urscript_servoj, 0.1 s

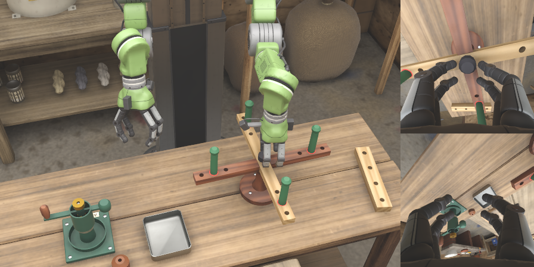R joints 11 -23 37 118 124 144 60, 424 -260 1002, 34 -6 -94, 58 80 16, 55, tips 19 -35 146, 18 36 147, -18 35 146, -18 -35 147. L joints -15 9 40 63 121 145 122, 541 80 953, 1 2 -100, -97 26 -1, 39, tips 18 27 147, 18 -28 147, -18 -27 146, -18 28 147. Torso joints 789. Base. Camera 1383 -349 2003, -67 18 -72, 26 97 0
servoj([0.1871, -0.4097, 0.6431, 2.0517, 2.1571, 2.5113, 1.0466]) # right
rq_move(143) # right
set_thumb([0.019, -0.035, 0.146]) # right
set_index([0.018, 0.036, 0.147]) # right
set_middle([-0.018, 0.035, 0.146]) # right
set_ring([-0.018, -0.035, 0.147]) # right
servoj([-0.2617, 0.1484, 0.7019, 1.1017, 2.1073, 2.5322, 2.1256]) # left
rq_move(176) # left
set_thumb([0.018, 0.027, 0.147]) # left
set_index([0.018, -0.028, 0.147]) # left
set_middle([-0.018, -0.027, 0.146]) # left
set_ring([-0.018, 0.028, 0.147]) # left
set_torso([0.789])
set_base([0.000, 0.000, 0.0000])

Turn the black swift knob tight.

rq_move(144) # right
set_thumb([0.019, -0.036, 0.146]) # right
set_middle([-0.018, 0.036, 0.146]) # right
set_ring([-0.018, -0.036, 0.147]) # right
servoj([-0.2537, 0.1543, 0.6611, 1.1547, 2.0825, 2.5851, 2.3694]) # left
rq_move(177) # left
set_thumb([0.018, 0.028, 0.147]) # left
set_index([0.018, -0.027, 0.147]) # left
set_base([0.000, 0.000, 0.0002])
